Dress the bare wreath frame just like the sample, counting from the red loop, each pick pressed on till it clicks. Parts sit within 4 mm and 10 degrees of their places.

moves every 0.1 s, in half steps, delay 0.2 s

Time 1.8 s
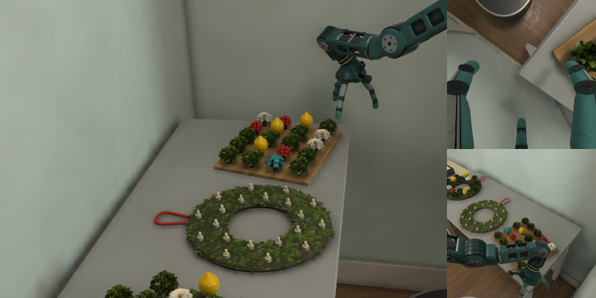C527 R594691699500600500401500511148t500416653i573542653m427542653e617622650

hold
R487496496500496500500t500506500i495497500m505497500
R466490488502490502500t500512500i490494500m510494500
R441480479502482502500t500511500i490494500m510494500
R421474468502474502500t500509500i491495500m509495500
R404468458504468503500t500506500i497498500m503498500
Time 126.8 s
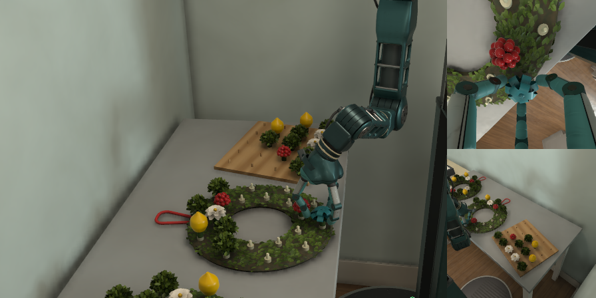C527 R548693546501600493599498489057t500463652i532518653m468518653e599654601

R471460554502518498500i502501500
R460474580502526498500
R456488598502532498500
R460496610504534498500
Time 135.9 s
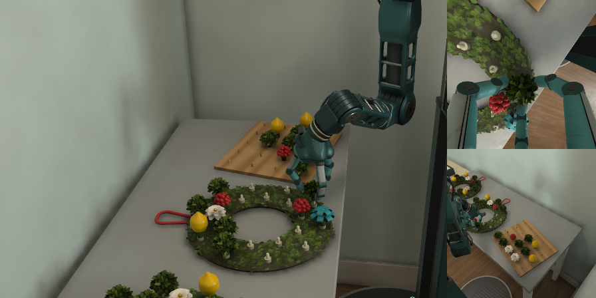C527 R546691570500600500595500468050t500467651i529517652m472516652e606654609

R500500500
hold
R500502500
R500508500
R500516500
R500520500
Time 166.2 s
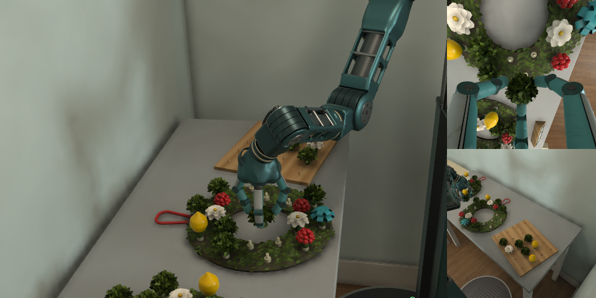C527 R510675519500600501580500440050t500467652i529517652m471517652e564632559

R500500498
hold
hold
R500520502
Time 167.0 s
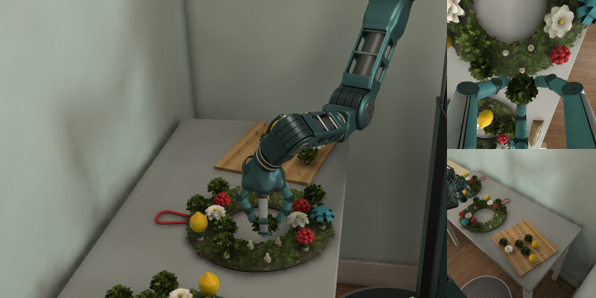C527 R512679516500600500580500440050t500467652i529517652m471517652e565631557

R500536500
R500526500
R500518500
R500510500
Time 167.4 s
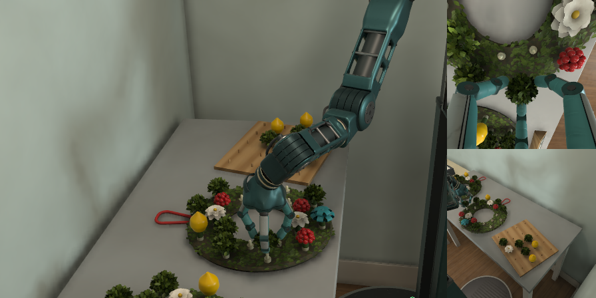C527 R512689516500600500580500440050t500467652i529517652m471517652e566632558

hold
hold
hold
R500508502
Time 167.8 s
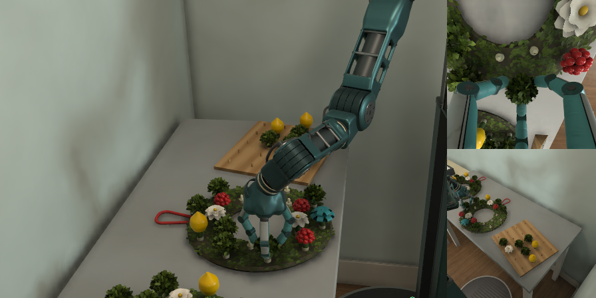C527 R512692515500600500580500440050t500467652i529517652m471517652e566632558

R500518502
R500520500
R500518500
hold
hold
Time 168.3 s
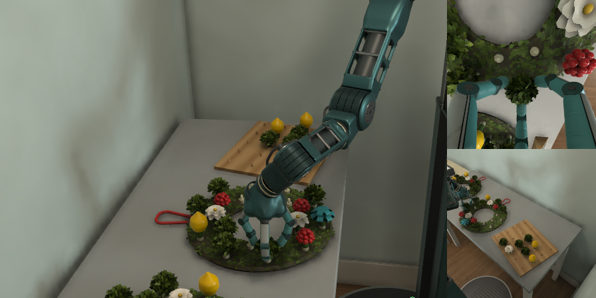C527 R512694516500600500580500440050t500467651i529517651m471517651e566632557

R498510500
R498504500
R498500500
R498496500
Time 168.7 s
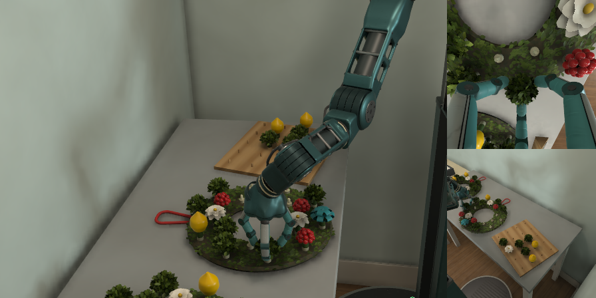C527 R512694516499600500580501440050t500467651i529517651m471517651e566631557

R500494500
hold
hold
R500498500t500518493i477486490m523487490
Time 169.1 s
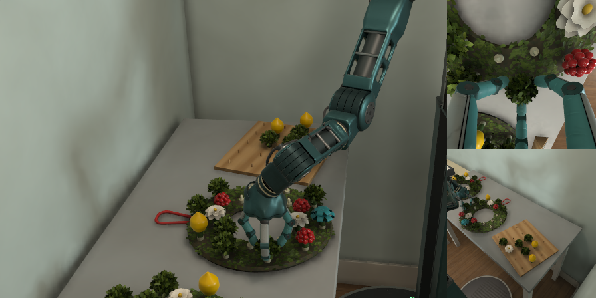C527 R512694516500600500580500440050t500467651i529517651m471517651e566632558

Rt500506498i492495498m508495498
Rt500499500i501500500m499500500
Rt500499500
R500484500t500499500i501501500m499501500
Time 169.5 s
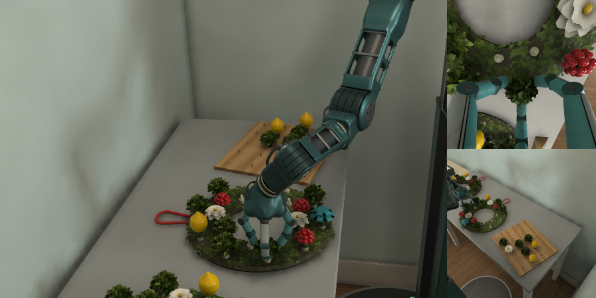C527 R512693515500600500580500440051t500466651i529517652m471517652e566632558

R499466504t500498500i501501500m499501500
R494452517
R488452536500504500500t500498500i502501500m498501500
R480462565500510500500t500498500m498501500
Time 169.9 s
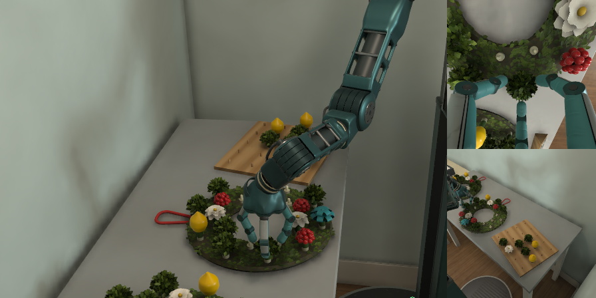C527 R512689516500600500580500440056t500464652i531518652m469518652e566633559

R473476590500514500500i502501500
R475490604500516498500
R480496607502516498500
R486500609502516500500t500499501
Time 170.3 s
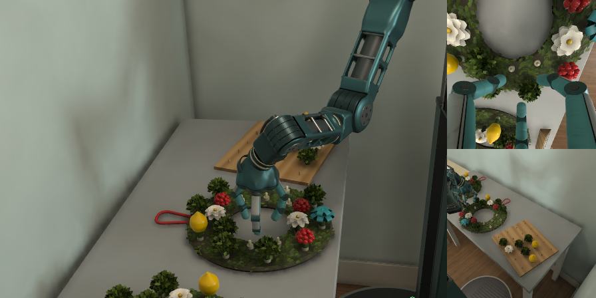C527 R508682528499600500577500436060t500462652i533519652m467519652e565636565

R492500608502518500500
R498502607500518500500m499500500
R502500609500518500500
R508500608502518500500
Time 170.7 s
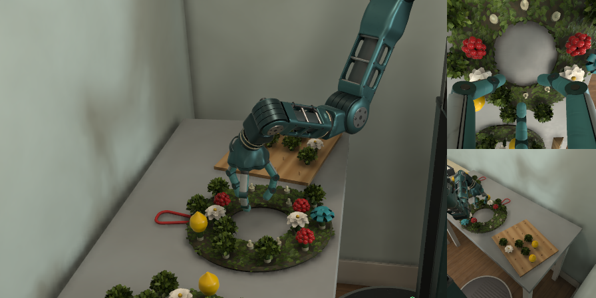C527 R505681550500600500568500427062t500461652i534520652m467519652e566642577

R514500607502518500500
R521502604502518500500
R529500603502518500500
R537500600502520500500
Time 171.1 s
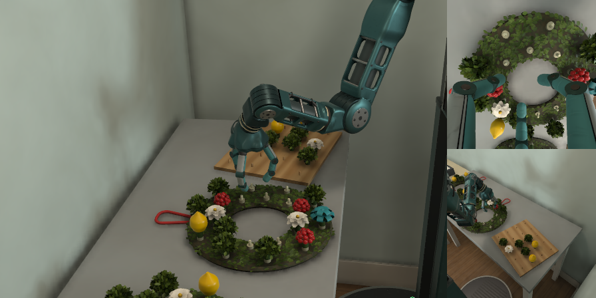C527 R506681573500600500558500418062t500460653i534520652m466520652e571647588

R541500600500520500500
R549500597500520500500
R556500594502520500500
R564502587502522500500
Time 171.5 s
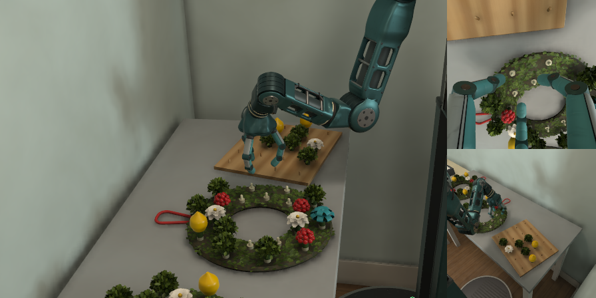C527 R513681594500600499546500411062t500460653i534520652m466520652e579651597

R569502582502522500500
R574500575502524500500
R580500570502524500500
R580504558500522498500
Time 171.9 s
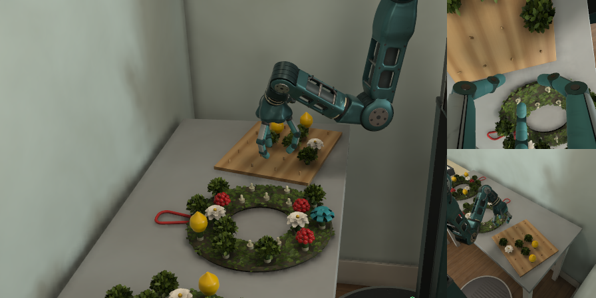C527 R526682613499600499532500405062t500460653i534520652m466520652e591654603

R577508547500520498500
R563510534502516500500
R549508522502512500500
R528506511502508498500
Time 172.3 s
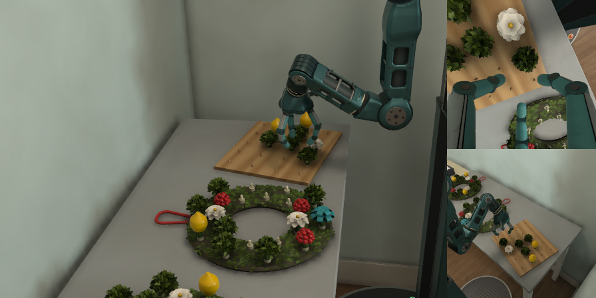C527 R543682626500600499516499401062t500460653i534520652m466520652e604654604

hold
hold
hold
R500518500
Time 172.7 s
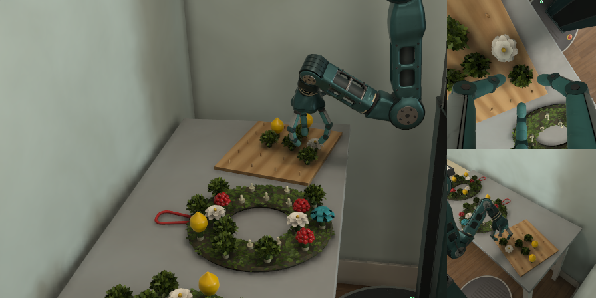C527 R550683629500600500509500400062t500460653i534520652m466520652e610654603

R500536502
R500548502
R500548500
R500542500
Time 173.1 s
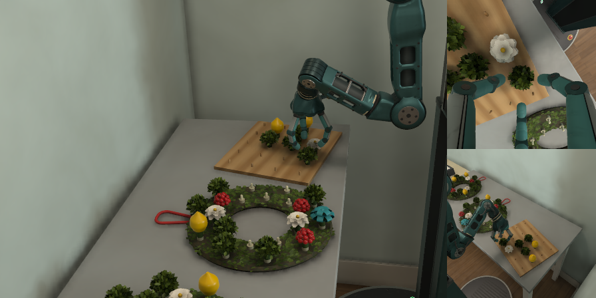C527 R550687629500600500510500400062t500460653i534520652m466520652e612654602

R500530500
R500514500
hold
hold
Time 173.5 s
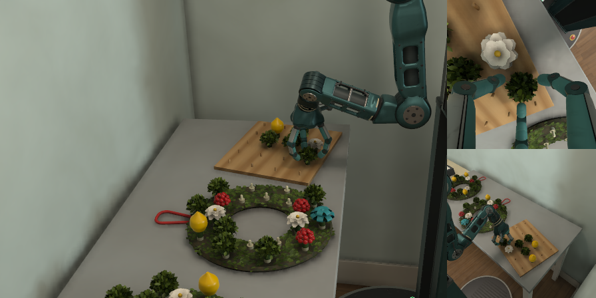C527 R550696629500600500510500400062t500460653i534520652m466520652e615653602

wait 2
Rt500505500i496498501m504498501
hold
Rt500505500i496498500m504498500
Rt500501500i499499500m502499500
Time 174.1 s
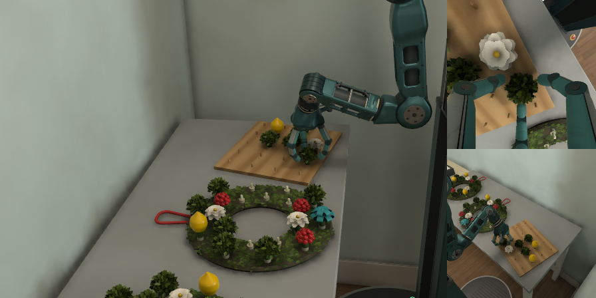C527 R550696629500600500510500400061t500462653i533519652m467519652e615653602

Rt500510497i487492496m513493496
Rt500520493i475486489m525486489
Rt500527488i467481482m533481482
hold
R500494500t500526489
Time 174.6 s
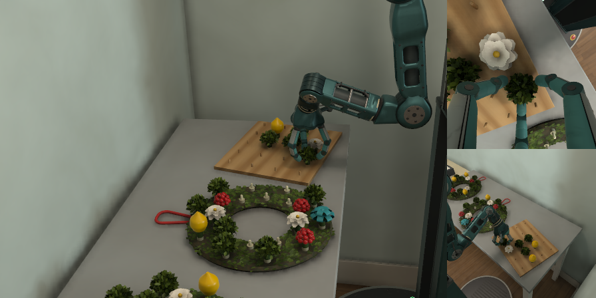C527 R550696629500600500510500400053t500466652i530517652m470517652e615653602

R500480500
R498464498500498500500
R496452497500496500500
R486442488500490500500
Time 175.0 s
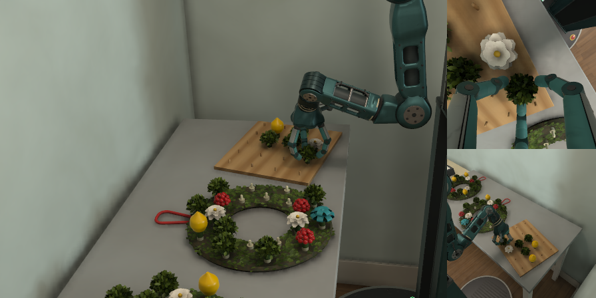C527 R550694629500600500510500400051t500467652i529517652m471517652e614653602

R472434473500480500500
R461438461500470500500
R453454452500464500500
R452472444500462500500
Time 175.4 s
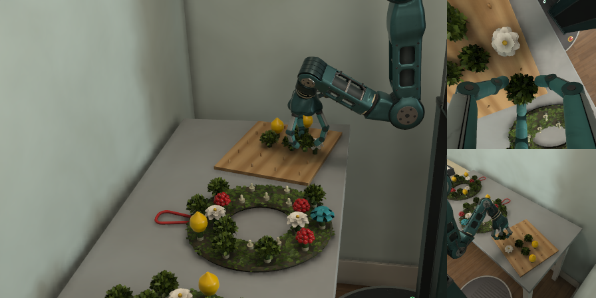C527 R547683626500600500517500402051t500467652i529517652m471517652e609654603

R454484439498462500500
R456492437498462500500
R457496435498462500500
R459498431500462500500
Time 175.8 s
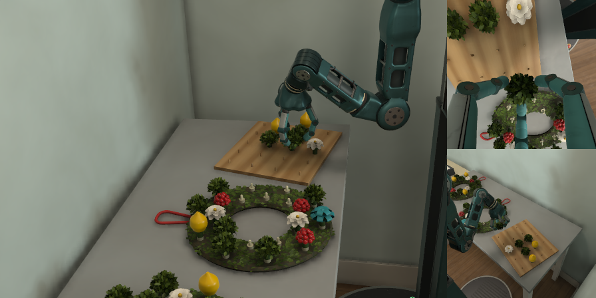C527 R537675615500600501543501410051t500467652i529517652m471517652e599654604

R461500428500460500500
R462500426498460500500
R466500422498462500500
R469500419498462500500
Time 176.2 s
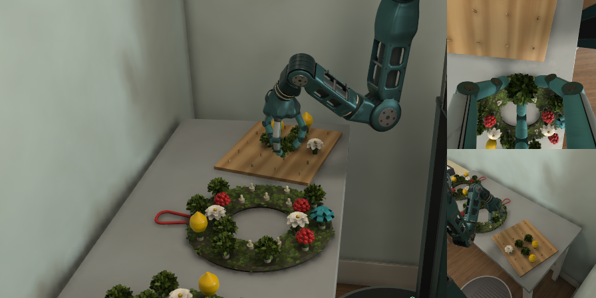C527 R527675599500600501569501428051t500467652i529517652m471517652e591654601

R473500417498462500500
R475498415498462500500
R479500412500462500500
R482500410500462500500
